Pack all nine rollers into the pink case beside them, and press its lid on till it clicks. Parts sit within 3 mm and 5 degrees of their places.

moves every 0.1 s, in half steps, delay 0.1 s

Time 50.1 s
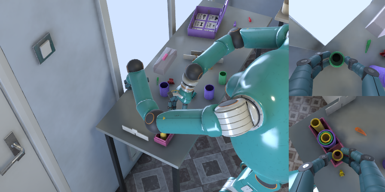C548 R505831517463591482456500590018t500482645i512517646m488518646e579782580 L460832567492591541598500519031t500525646i512477647m488477647e487785472

R500502500t500498500i500502500m500502500 L500478500
R500498500t500497500i500503500m500503500 L499454498i500508498m500508498
R501478502t500496500i500504500m500504500 L505432484500504500500
R506456506t500495500i500504500m500504500e500486509 L516424462500510500500e477488462
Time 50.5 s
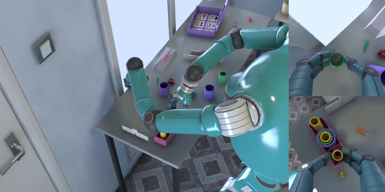C548 R505832517463591482456500590022t500480645i512520646m488520646e580782580 L460827567492591541598500519029t500524645i512478646m488478647e485783471

R529452528 L526438435500512500500e479502436
R557460553t500496500i500504500m500503500 L534464416500514500500e480514418
R573474567t500494500i500506500m500505500 L538480406499514498500e486516407
R576488572i500505500m500505500 L539490404499516498500
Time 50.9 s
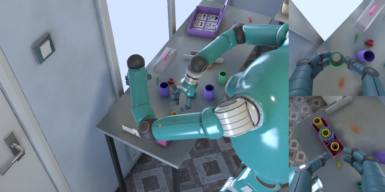C548 R511823523463591482456500590031t500475645i512524646m488524646e585779587 L465815554495591542599501511029t500524645i512478646m488478647e481782458

R576494572 L540492403500516500500
R578498571501500497500 L539496401499516498500
R577498574 L540494403501516497500
R576498572 L540494403501516497500e512500405
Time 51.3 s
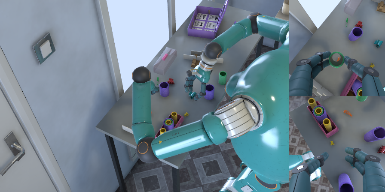C548 R528821539463591482456500590041t500470645i512528647m488528646e605776599 L474813532499591542600501499029t500524645i512478646m488478647e479784437

R576498572 L540496403499516498500
R576498572499500498500 L539496404499516498500
R576498572 L538498406500514500500
R576500572 L536502412500512500500
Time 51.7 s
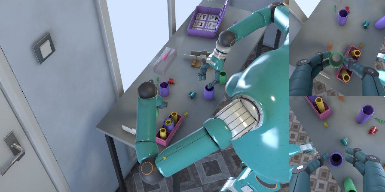C548 R545820556464591482456500590041t500470645i512529647m488529646e629769607 L483812511505591542599500487029t500524645i512478646m488478647e482782415

R575502571 L529508432499508498500
R570504566 L518514454499504498500
R554510553 L508512477
R536514537
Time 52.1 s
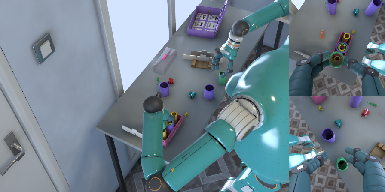C548 R562821571464592482456500590041t500470645i512529647m488529646e653756606 L490813495508591541598500481029t500524645i512478646m488478647e488778398

R517512518 L498500501498502501500
R506504506
hold
hold
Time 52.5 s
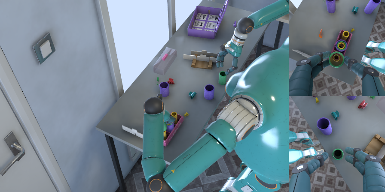C548 R567823576464592482456500590041t500470645i512529647m488529646e659753605 L490814495508591541598500480029t500524645i512478646m488478647e489778398

R497522499 L501508497496500502500
R496544500t500504500i500496500m500496500 L503516496495500503500
R498548501t500505500i500495500m500495500 L502522499
R498538501t500505500 L500526500
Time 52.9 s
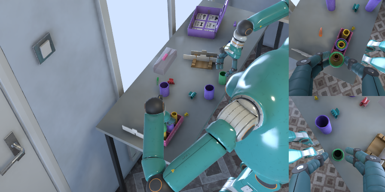C548 R567827576464592482456500590040t500471645i512528647m488528646e658756604 L490816494507592539598501480029t500524645i512478646m488478647e488778398

R500522500t500505500i500495500m500495500 L502536499e513524500
Rt500505500i500495500m500495500 L500546500
Rt500499500i500495500m500501500 L500552500
Rt500502500i500499500m500499500 L500552500
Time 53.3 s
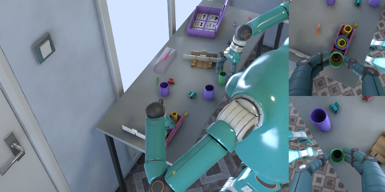C548 R566833576464592482456500590030t500476646i512523647m488524647e657759604 L490823494507592538598501480029t500524645i512478646m488478647e491782398

Rt500507498i500497499m500495499 L500540500498498501500
R500496500t500512496i500495498m500492498 L502526499t500492498i500506499m500506499
R500478500t500509497m500494498 L500514500t500497499i500502499m500502499
R499452498i500494498m500493498 L500508500t500501500i500499500m500499500
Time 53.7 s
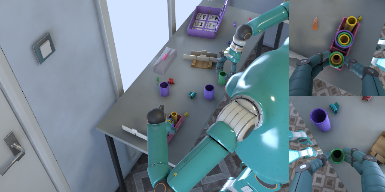C548 R566832576464592482456500590029t500477646i512522647m488524647e657759604 L490832494507592538598501480029t500524645i512478646m488478647e493786398

R495426496t500508498i500493498m500492498 Lt500502500i500498500m500498500
R487410489 L500500500t500503500i500497500m500496500
R468418470 L500480500t500504500i500496500m500496500
R447438449t500509497 L499456503
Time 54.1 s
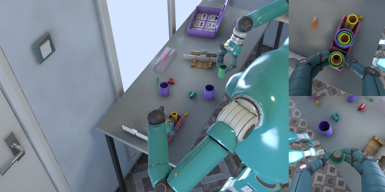C548 R565817575464592483456500590029t500477645i512522646m488524647e657751605 L490833494507592538598501480033t500526645i512476646m488476647e494786398

R430464435t500510497i500493498m500492498e399532519 L495436516502496499500m500497500
R423486430 L490426533502492499500t500501500
R422498429m500491498 L483440560502490499500i500499500
R424502428500500500500i500492498 L479464582502490499500
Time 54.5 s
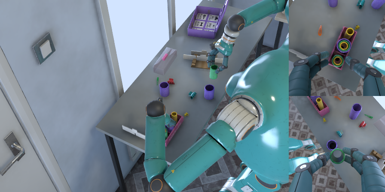C548 R551808562464592482456500590028t500477645i512522646m488524647e637757609 L489820498505592539599501484040t500529645i512472646m488472647e489782402

R422502429 L477482595502490499500e472522602
R421502427t500511497 L476492598502488499500e481522604
R423504426 L476496598502488499500e486516599
R426504427 L475498596503488501500e491508596
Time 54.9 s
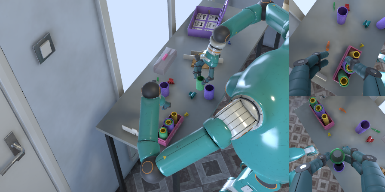C548 R534809546465592482456501590028t500477645i512522646m488523647e610766605 L484815517503592540600500492040t500529645i512472646m488471647e482786423

R424504428m500490497 L475502596502488499500e495504594
R424502428 L475500596503490501500e500498591
R427508428 L476500593503490501500e502494588
R430508434501500502500 L477500588503490501500e506490581
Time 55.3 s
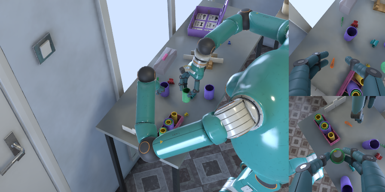C548 R517810529465592482456501590028t500477645i512522646m488523647e587768594 L478815539500591541600500500040t500529645i512472646m488471647e481787444

R447514449 L484502570e506492565
R464516467 L488502550501496502500
R481512483 L495504523
L497498506
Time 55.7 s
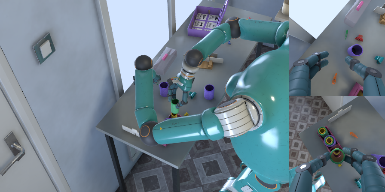C548 R505813518465592483456500590028t500477646i512522646m488523647e575770583 L474815554498591541600500505040t500529645i512472646m488471647e482785459

hold
hold
R501508502501500497500
R502514499503500494500
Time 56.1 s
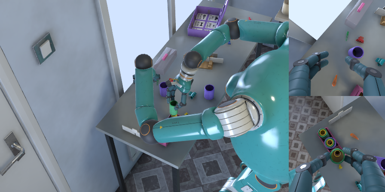C548 R504813517464592483456500590028t500477646i512522646m488523647e574770583 L474815555497591542600500506040t500529645i512472646m488471647e482784459

R502520499
R500524500
R500536500
R500546500
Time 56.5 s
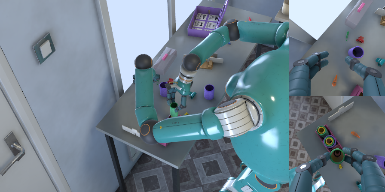C548 R504818517467593484456500590028t500477646i512522646m488523647e574771581 L474815555497591542600500506040t500529645i512472646m488471647e482785459

R500552500
R500552500
R500540500
R500528500t500509497i500494498m500493498
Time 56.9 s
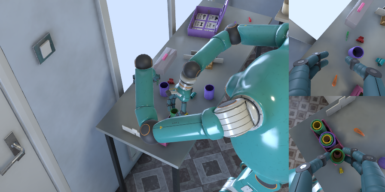C548 R504828517467593484456500590028t500477646i512522646m488523647e576776580 L474815555497591542600500506040t500529645i512472646m488471647e482785459

R500514500t500503499i500498499m500498499
R500506500t500499500i500501500m500501500
Rt500498500i500502500m500502500
R502500499t500497500i500503500m500503500
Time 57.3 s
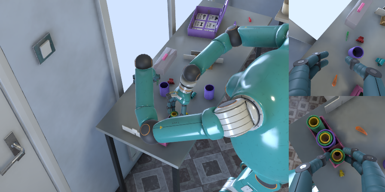C548 R504832517467593484456500590030t500476645i512523646m488524647e576778580 L474815555497591542600501506040t500529645i512472646m488471647e482784459

R503482501t500496500i500504500m500504500
R505462504t500495500i500505500m500504500 L504500503t500505500i500495500m500496500
R527452524500498500500m500502500 L523504508m500495500
R553456546498494501500t500496500i500504500m500503500 L548512517499500498500t500505500
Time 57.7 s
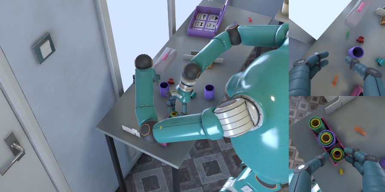C548 R505828517467593484456500590038t500472646i512526646m488528647e576776581 L474815555497591542600500506042t500530645i512471646m488471647e482785460

R569470560498494501500t500495500i500506500m500505500 L573522526497500499500
R574484564498494501500 L585526531
R576494563498492501500 L571530525498500501500
R577496565498492501500 L544530514e524522519
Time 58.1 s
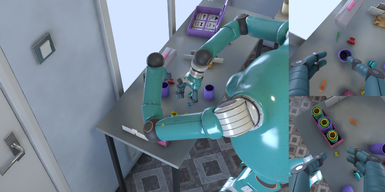C548 R519821529466592482452500588048t500467646i512532647m488532647e590772594 L488819561497591541600500506050t500534645i512467646m488467646e486788465

R577498565498494501500 L520518507
R576500563500494500500 L506506503
R573500563500492500500
R568504558498494501500
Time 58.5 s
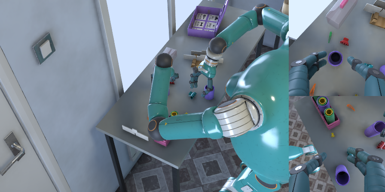C548 R536820544466592479448500585050t500466646i512533647m488533647e612768604 L494823563497591540600501506050t500535645i512467646m488467646e489791467

R553510546498496501500 L499500498
R535514531
R517510514
hold
